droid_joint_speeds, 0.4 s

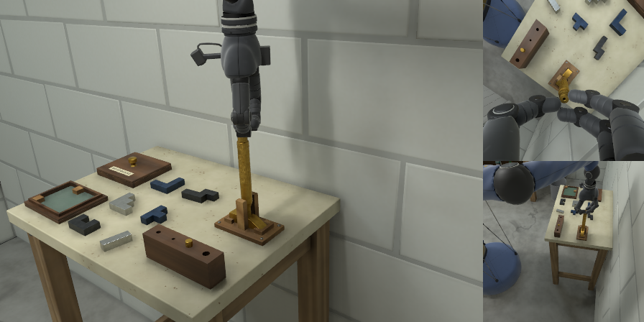R joints 104 20 -106 83 -80 14 123, 864 -57 207, 0 0 -100, 87 49 0, 2, tips 0 -16 158, 15 16 162, -15 1 155. Torso joints 680. Camera 188 -532 509, 74 54 -40, 56 -83 -7

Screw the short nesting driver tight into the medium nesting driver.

[0.13, -0.06, -0.23, 0.00, 0.18, 0.15, -1.79, 0.87, 0.000, -0.013, 0.000, 0.000, 0.007, -0.003, 0.000, 0.038, 0.009, 0.000]
